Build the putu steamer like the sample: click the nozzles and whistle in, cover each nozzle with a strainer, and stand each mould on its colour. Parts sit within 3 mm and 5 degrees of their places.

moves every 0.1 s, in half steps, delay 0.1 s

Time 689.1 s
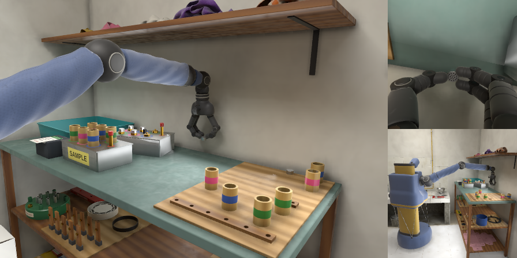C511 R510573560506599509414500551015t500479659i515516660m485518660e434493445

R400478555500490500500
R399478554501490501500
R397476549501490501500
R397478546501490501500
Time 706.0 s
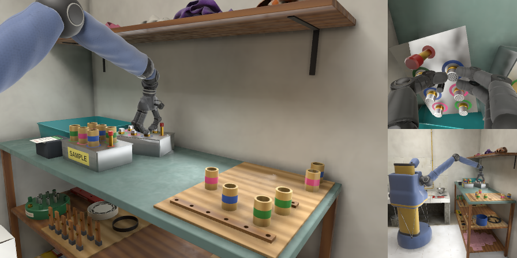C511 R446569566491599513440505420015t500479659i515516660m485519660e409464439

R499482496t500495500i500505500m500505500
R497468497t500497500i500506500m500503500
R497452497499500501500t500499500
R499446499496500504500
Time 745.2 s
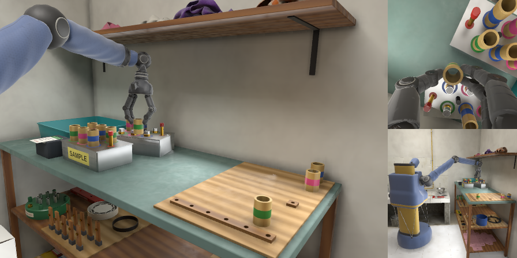C511 R438552553495598482405500531035t500470676i515528678m485528678e392472452

R437488561503524500500e488546531
R440488558504524501500e491556534
R434492564504526501500e489574544
R440496561501524501500e495574541
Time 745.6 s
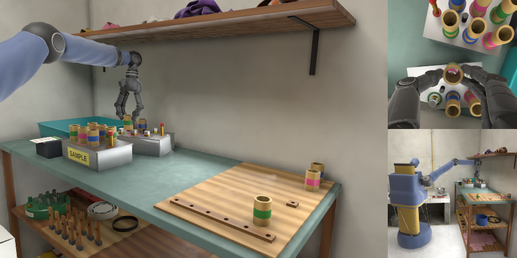C511 R423550567492598483412501548035t500470676i515528678m485528678e386482459

R457496545501518501500e504560530
R477494522503512503500e508546520
R490492507e508532511
hold
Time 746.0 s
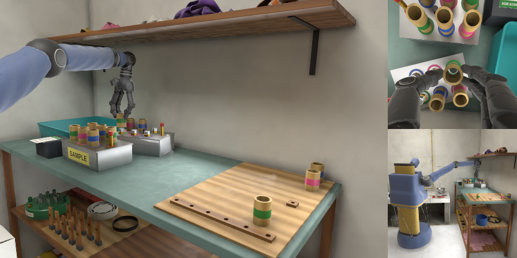C511 R414551578490598484420501560035t500470676i515528678m485528678e384491465

R499496496
hold
hold
hold
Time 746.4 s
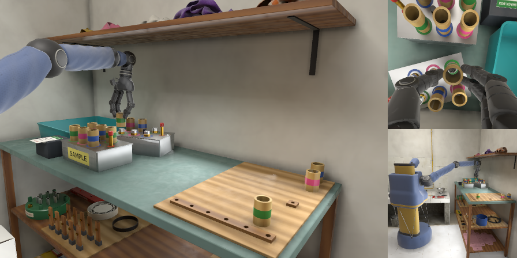C511 R413550579488598485420500560035t500470676i515528678m485528678e385491465

R499496493
R500496492
hold
hold
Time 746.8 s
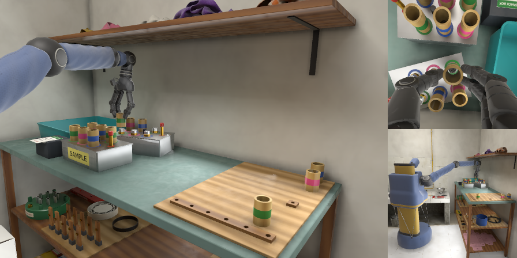C511 R413550578488598486420500560035t500470676i515528678m485528678e385490464

hold
R496502496500500497500
R496510496500500494500
R496520496e500512506
R499526496e510508502
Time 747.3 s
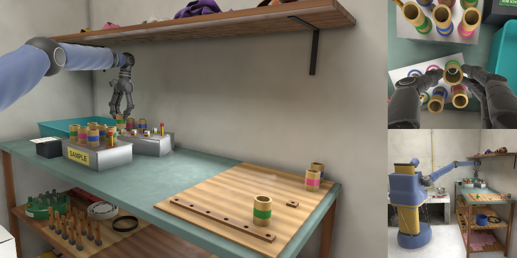C511 R413552578491598485420502560035t500470676i515528678m485528678e384490464

R500524494e514512503
R499520496e507520507
R497514497501500499500
R499510496
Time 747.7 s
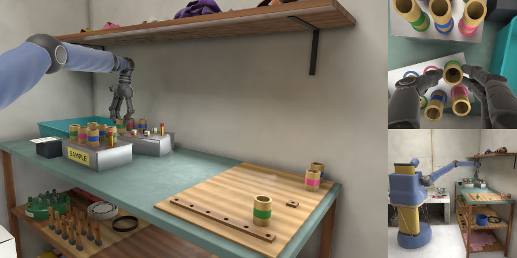C511 R413558578491599485420502560035t500470676i515528678m485528678e385488463

hold
hold
hold
hold
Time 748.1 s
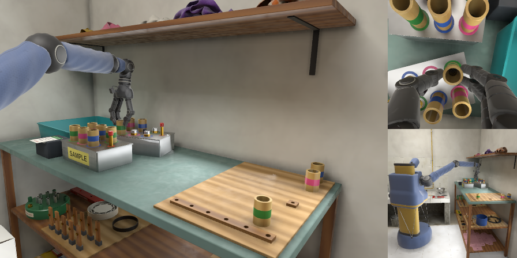C511 R413559578491599486420502560035t500470676i515528678m485528678e385487463

Rt500506498i500496499m500496499
Rt500499500i500499500m500499500
R497494497t500498500i500501500m500502500
R497490497t500498500i500503500m500503500
R499474496t500499500
R502454493t500499500
R516446485i500502500m500501500
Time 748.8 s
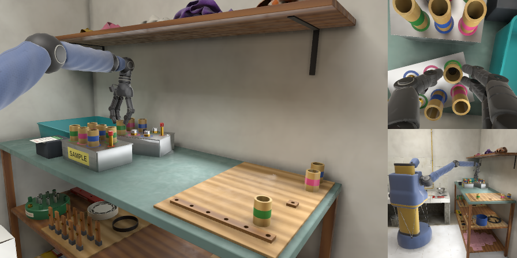C511 R413556578491599486420502560040t500467677i515531678m485531678e385487463

R536454471500498500500t500497500i500503500m500503500
R560476450500496500500i500503500
R576500435500496500500
R580524428500496500500
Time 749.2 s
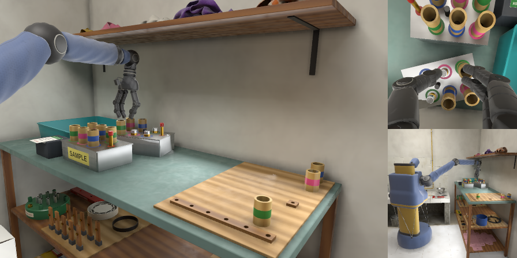C511 R423550571492599486419502559046t500465677i515533678m485533678e388481459

R575542428500496500500
R573544423500496500500
R575532419500494500500
R575514414
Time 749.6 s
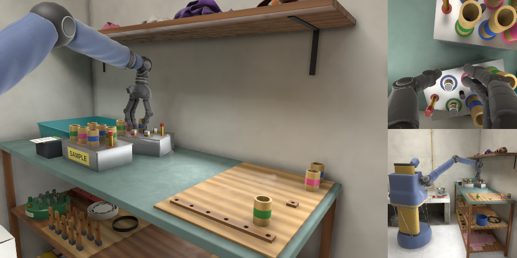C511 R439558556491599486417501556047t500464677i515534678m485534678e400469448

R572504411499496499500
R574500409499494499500
R572500411
R571500409499496499500
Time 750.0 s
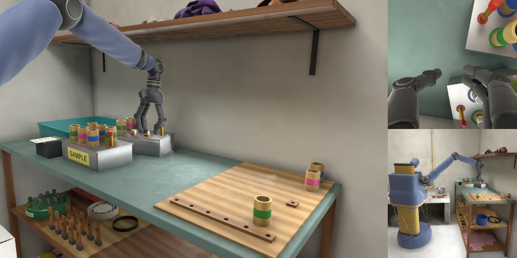C511 R455560537492599486415501553047t500464677i515534678m485534678e410459435

R571500406499494499500
R568500406
R568500406497496500500
R568502406497494500500
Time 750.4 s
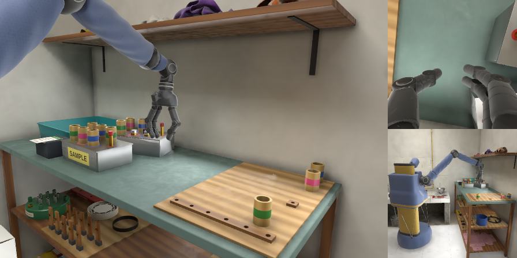C511 R470562517492599485414500551047t500464677i515534678m485534678e418452422

R568502406499494499500e520484461
R567500405499496499500e520486461
R567500402499496499500e522488462
R565502403500494500500e522490465
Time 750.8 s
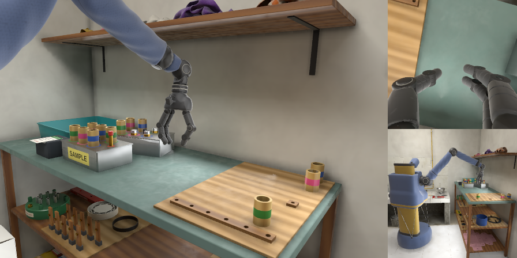C511 R485563498492599485412501547047t500464677i515534678m485534678e424447410

R565502403
R565500403499496499500
R564500402497494500500
R562502403
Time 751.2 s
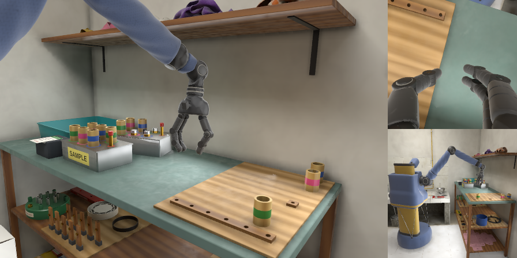C511 R497564480492599485411500545047t500464677i515534678m485534678e428443399

R564502402499496499500
R564502402499494499500
R561502402499494499500
R562502401499496499500
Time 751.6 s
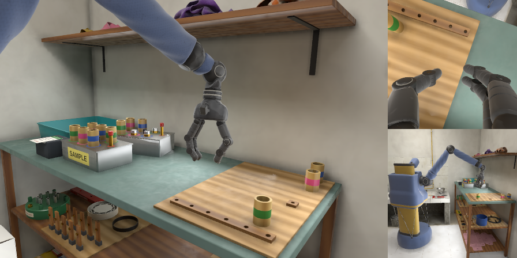C511 R513565457493598484409500541047t500464677i515534678m485534678e431440391

R562502401500496500500e519504482
R562502401500494500500e519506485
R561500399499494499500
R560502401499496499500
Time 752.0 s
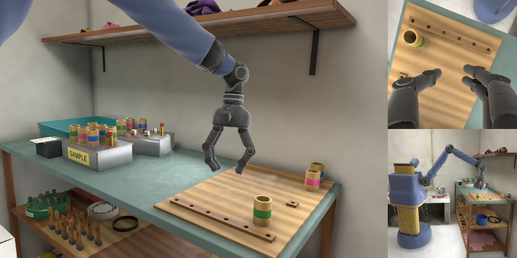C511 R526567436493598484407499537047t500464677i515534678m485534678e434439384

R561502402499496499500
R560502403499496499500
R554502412499496499500
R539500431499496499500
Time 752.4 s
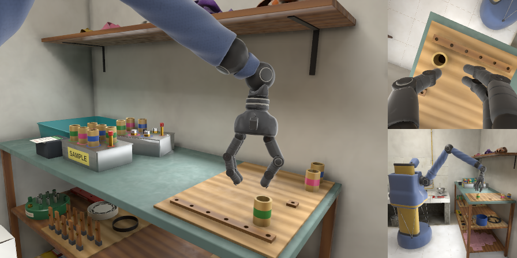C511 R539568415493598484406499535047t500464677i515534678m485534678e439440378

R526498455
R512498478
hold
hold
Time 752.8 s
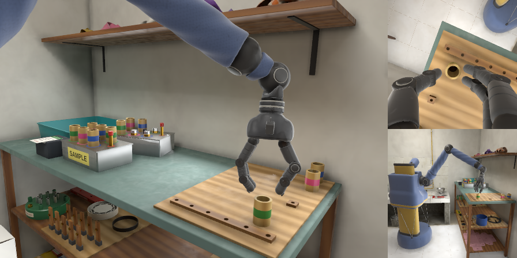C511 R544568407494598483406500533047t500464677i515534678m485534678e441441375

hold
hold
hold
R499498501
R497498503
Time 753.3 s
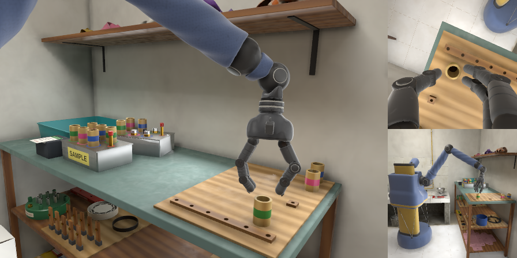C511 R544568407494598483406500533047t500464677i515534678m485534678e441441376

hold
hold
hold
R499512499
R499528499
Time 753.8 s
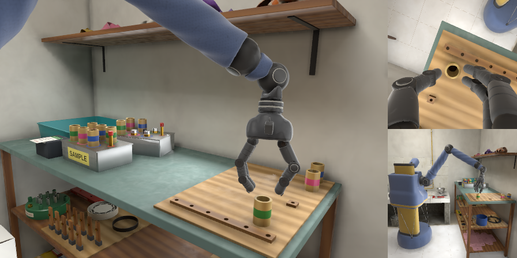C511 R544568408494598483406500533047t500464677i515534678m485534678e441441376

R499540499
R499542499
R499528499
R499512499
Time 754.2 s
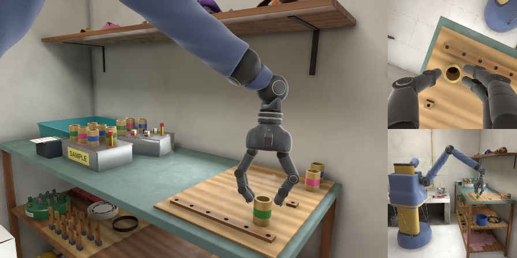C511 R544575408494598483406500533047t500464677i515534678m485534678e444443376

hold
hold
Rt500504500i500496500m500496500
R499498499t500505500i500495500m500495500
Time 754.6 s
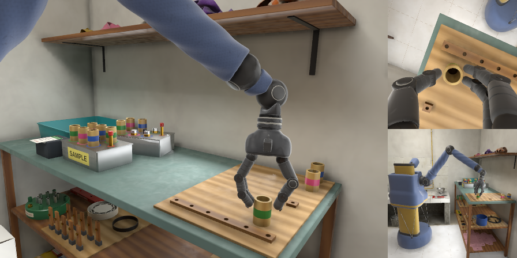C511 R544578408494598483406500533047t500464677i515534678m485534678e445444376

R499500499t500505500i500495500
Rt500505500i500495500m500495500
Rt500501500i500495500m500499500
Rt500501500i500499500
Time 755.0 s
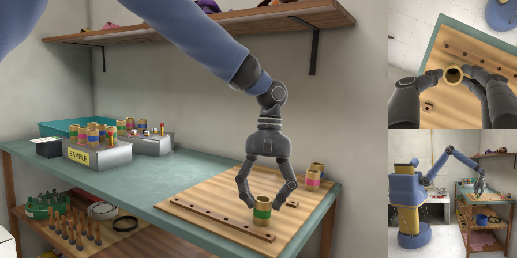C511 R544579408494598483406500533037t500469677i515529678m485529678e445444376

Rt500505498i500497499m500496499
Rt500510497i500494498m500493498
Rt500511497i500493498m500492498
Ri500492498m500492498
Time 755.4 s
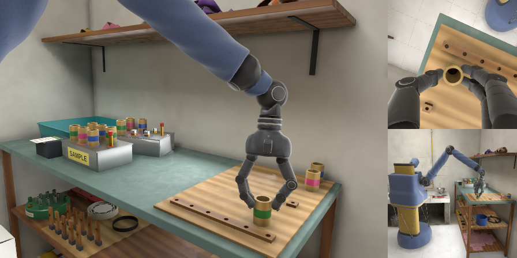C511 R544579408494598483406500533035t500470676i515528678m485528678e445444376

Rt500510497
Rm500492498
Rt500510497i500491498
hold
Rt500511497m500491498
Ri500491497
hold
R499496499
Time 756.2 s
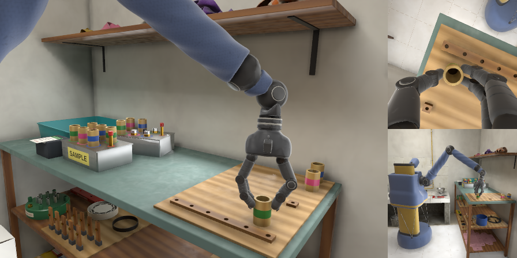C511 R544579408494598483406500533034t500471676i515528678m485528678e445444376

R499488499
R494480503500498500500
R478474524500492500500
R458472549500486500500
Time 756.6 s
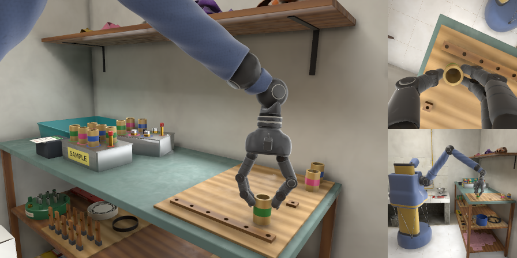C511 R544577408494598483406500533034t500471676i515528678m485528678e444444376

R439480570500480500500e464490543
R428490584500476500500
R428496589500476500500e480498531
R426494591501476501500e504502501
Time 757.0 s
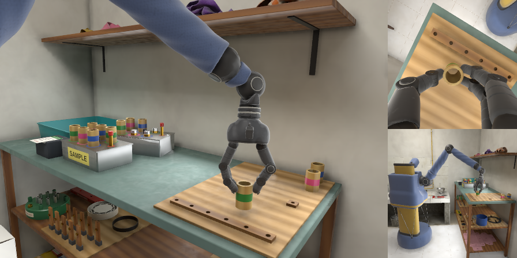C511 R532574422497598482402500520034t500471676i515528678m485528678e435440383

R429488588501476501500e516506493
R431484587501474501500e511508503
R431482587501474501500e504510518
R429480588499476501500e497510531
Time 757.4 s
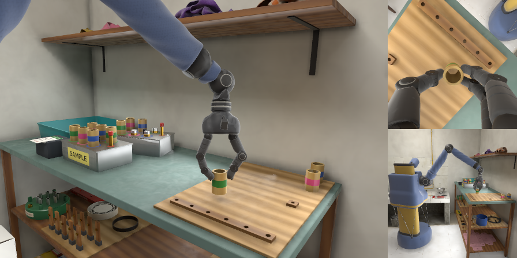C511 R518572441500598482400500501034t500471676i515528678m485528678e434438382

R431478589500476500500e491510539
R434480589501476501500e487512544
R434480589501476501500e485512548
R434480589501476501500e484514552
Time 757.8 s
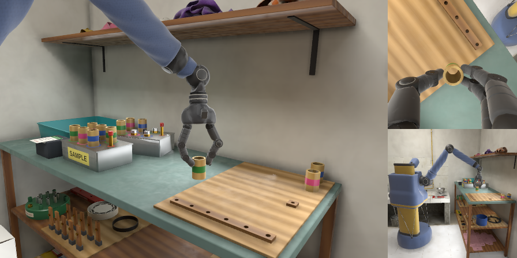C511 R503568461503598482402500483034t500471676i515528678m485528678e430438388

R435480591501476501500e481514555
R436480589501474501500e478518558
R438478591500474500500e476518559
R439478592500476500500e475522563
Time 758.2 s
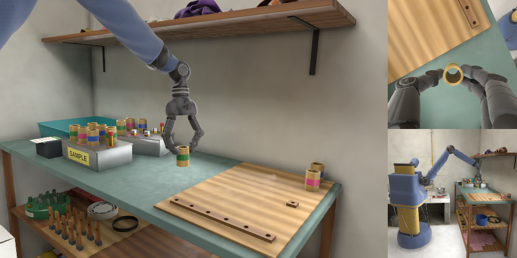C511 R490564481506598483406500465034t500471676i515528678m485528678e424440398

R441478594501476501500e474524565
R441480594501476501500e471528565
R443480594501476501500e471530567
R446480594503476500500e469532569
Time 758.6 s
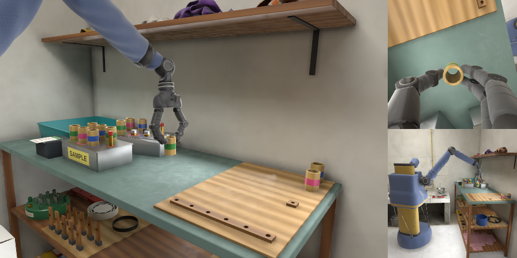C511 R477560502509598484414499449034t500471676i515528678m485528678e416443411

R448478595503474500500e468538573
R448478598500474500500e465546576
R450478598500476500500e465552579
R455480600503476500500e463556580
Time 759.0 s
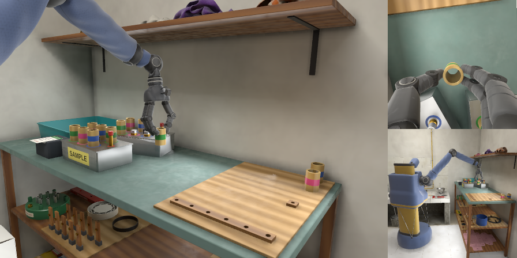C511 R465556523512598486425499433034t500471676i515528678m485528678e407449425

R457480600503474500500e460566583
R462478601503474500500e458576588
R466480600501476501500e459588593
R472482600501476501500e460598591
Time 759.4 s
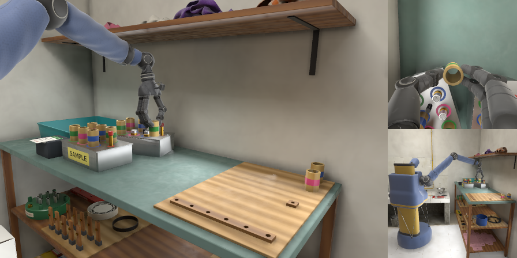C511 R456553545514598488439499421034t500471676i515528678m485528678e397461441

R477486606503476500500e468602584
R483490606503476500500e482608576
R493492593503478500500e503608564
R500494581503480500500e525614554
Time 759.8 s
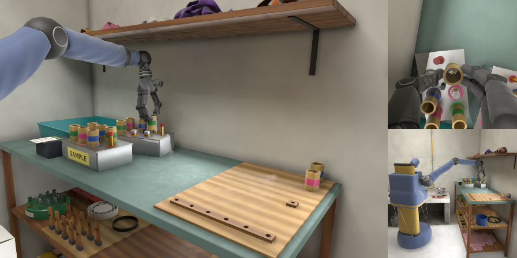C511 R451551568515598490453499411034t500471676i515528678m485528678e390480458

R503494567503484500500e540622547
R504494544503490500500e540614536
R504494524504494501500
R503494514504494501500e545580518
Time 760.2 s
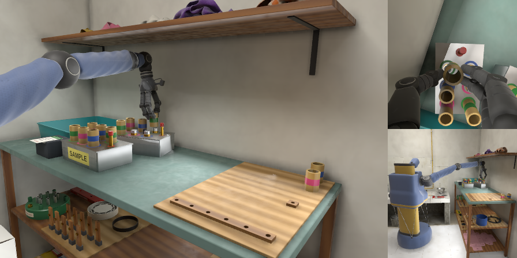C511 R451550583517598492464498407034t500471676i515528678m485528678e394501467

R503496506e549568511
R503498497e538548505
hold
hold
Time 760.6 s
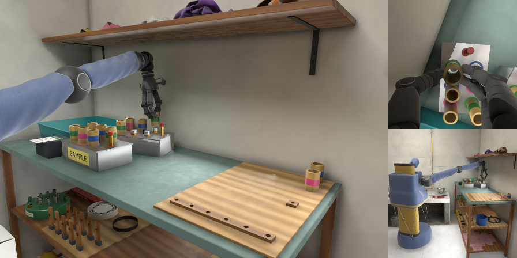C511 R453550587517598493467499406034t500471676i515528678m485528678e401511469

hold
R497500486501500504500
R497504483501500507500
R497510483
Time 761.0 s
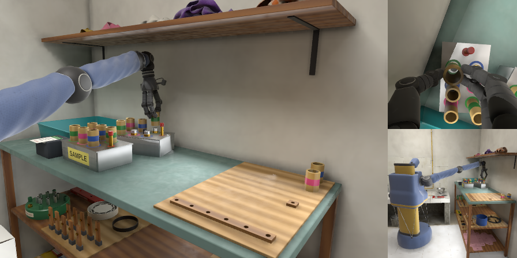C511 R452550587516598494467500406034t500471676i515528678m485528678e402511468

R493510487
R494518491
R497528491
R499528493
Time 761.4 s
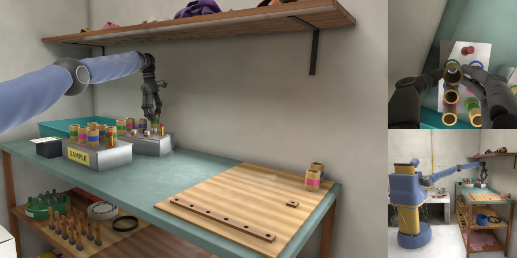C511 R452553586514599494467499406034t500471676i515528678m485528678e401504467

R496518493
R496514493
R496510493
hold
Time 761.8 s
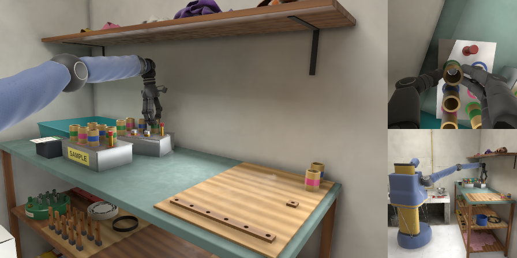C511 R452559586514599494467499406034t500471676i515527678m485528678e400501466

R499498493
hold
hold
R497496494t500508498i500494498m500493498
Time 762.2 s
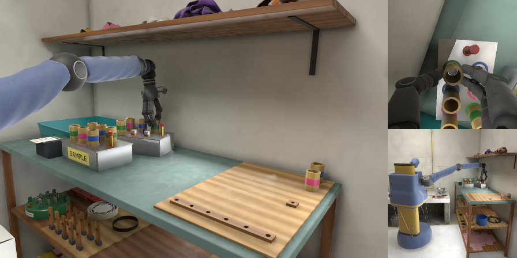C511 R453559586514599494467499406034t500471676i515527678m485528678e400501466

Rt500503499i500498499m500498499
Rt500499500i500501500m500501500
R497492494t500498500i500502500m500502500
R499474493t500497500i500503500m500503500
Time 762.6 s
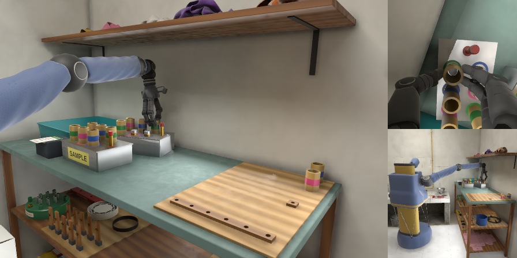C511 R453559586514599494467499406036t500470676i515529678m485529678e400502466

R502456487i500502500m500502500
R519450471501502501500m500502500
R542454451503506503500t500498500i500503500m500503500
R565472435503510506500t500498500
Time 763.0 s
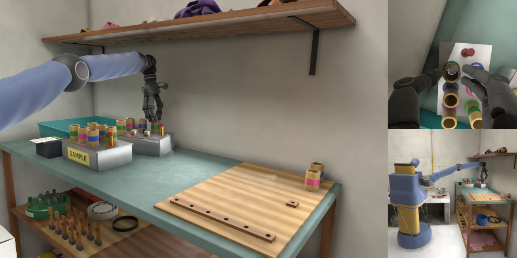C511 R455553585513599494466499406041t500467676i515531678m485531678e401499464

R576494426504512507500t500498500
R583508422504512507500
R585508421503512506500
R588506421503512506500
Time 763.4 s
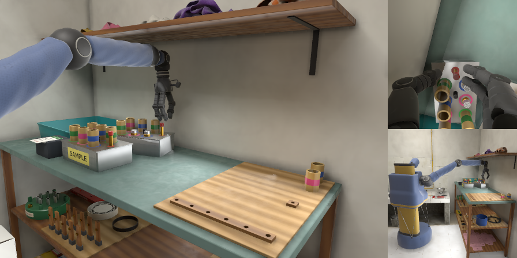C511 R470551570508600496459500409046t500465676i515533678m485534678e409483453

R586506422504512507500
R583508422504512507500
R585508421503512506500
R583506422503512506500
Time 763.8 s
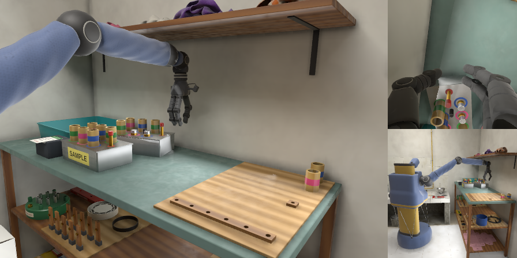C511 R489553554502600499451500413046t500465676i515534678m485534678e420474442

R585506424504514507500
R586506422504514507500
R586508422504512504500
R583508422504512504500
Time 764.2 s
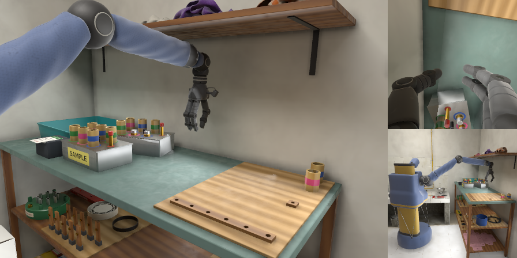C511 R507555538496600502442500418046t500465676i515534678m485534678e433471431

R583506422504512504500
R586508422506512506500
R585508424506512506500
R583508422506512506500
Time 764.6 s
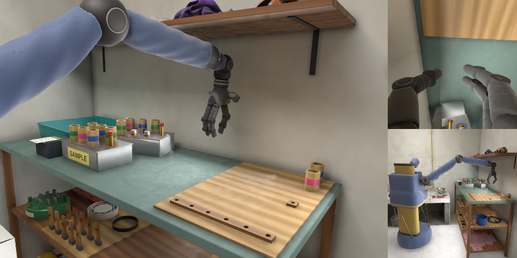C511 R526558522492599507435500424046t500465676i515534678m485534678e445470419

R583508422504512504500
R585508421504512504500
R585508424504512504500
R586508422506514506500
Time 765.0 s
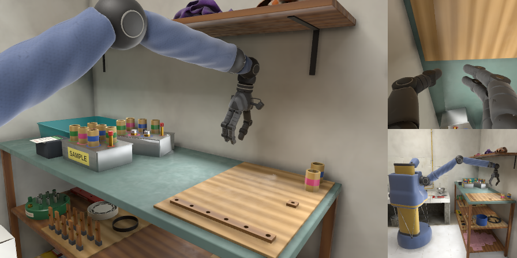C511 R544561506488599512429500430046t500465676i515534678m485534678e457474409

R583508422506512506500
R582508424506512503500
R582508424506512503500
R582508424506512503500
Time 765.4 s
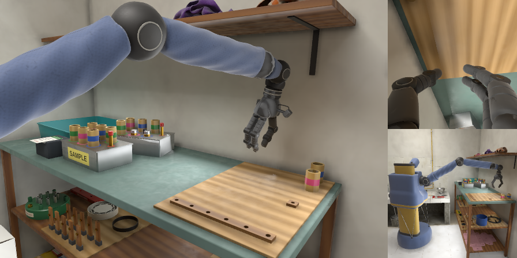C511 R562563490486597518423500437046t500465676i515534678m485534678e468480398

R586508422507512504500
R585508424507512504500
R583510422506514503500
R579508426506514503500
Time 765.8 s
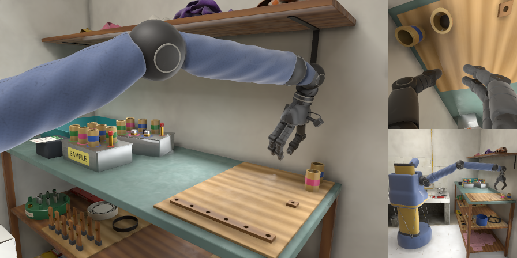C511 R581565474483596524417500444046t500465676i515534678m485534678e479491389

R573506432506512503500
R553506449503508500500
R532504467501504499500
R510496482
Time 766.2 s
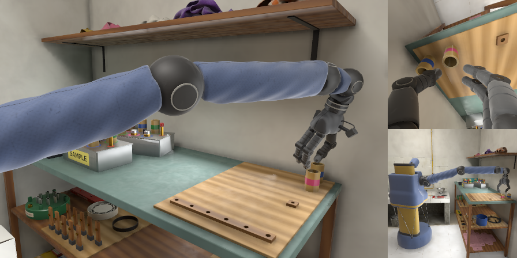C511 R597568461483594530413500451046t500465676i515534678m485534678e488508386

hold
hold
R492514500
R493534504
